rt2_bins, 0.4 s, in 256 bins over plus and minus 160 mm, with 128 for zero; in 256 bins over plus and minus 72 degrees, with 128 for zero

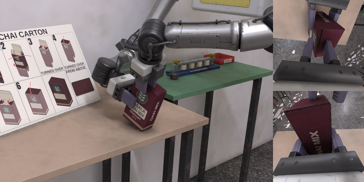R 495 -13 893, -5 94 -34, 100 6 0, 53. L 520 38 961, -27 -35 -90, -96 4 27, 28. Base. Camera 1259 744 1277, -67 -67 -31, -72 70 4

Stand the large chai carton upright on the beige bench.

0 128 128 128 128 128 128 117 121 143 171 127 139 124 178 128 128 128
